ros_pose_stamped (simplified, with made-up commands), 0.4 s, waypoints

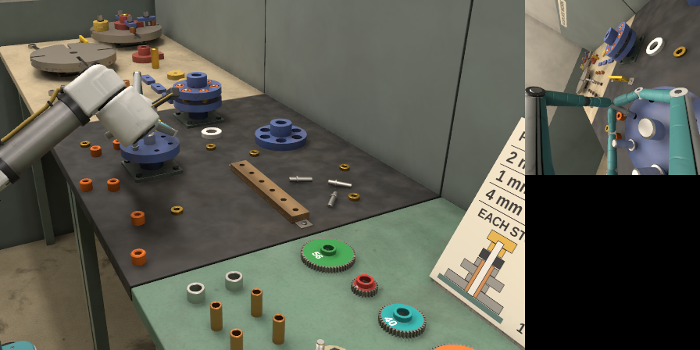R 445 38 89, 34 88 -33, -12 -31 -94, 7, tips 0 -9 165, 9 4 166, -9 5 166. Base. Camera 101 -1110 524, 44 79 -44, 88 -48 1
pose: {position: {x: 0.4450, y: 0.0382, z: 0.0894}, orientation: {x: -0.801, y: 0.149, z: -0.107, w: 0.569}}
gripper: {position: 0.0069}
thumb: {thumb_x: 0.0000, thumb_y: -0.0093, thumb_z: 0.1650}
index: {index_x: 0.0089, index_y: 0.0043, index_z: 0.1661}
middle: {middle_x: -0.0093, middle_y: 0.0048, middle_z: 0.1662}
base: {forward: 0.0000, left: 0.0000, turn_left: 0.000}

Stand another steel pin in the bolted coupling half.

pose: {position: {x: 0.4436, y: 0.0317, z: 0.0863}, orientation: {x: -0.801, y: 0.149, z: -0.108, w: 0.569}}
gripper: {position: 0.0000}
thumb: {thumb_x: 0.0000, thumb_y: -0.0072, thumb_z: 0.1638}
index: {index_x: 0.0027, index_y: 0.0021, index_z: 0.1627}
middle: {middle_x: -0.0030, middle_y: 0.0023, middle_z: 0.1628}
base: {forward: 0.0000, left: 0.0001, turn_left: 0.000}
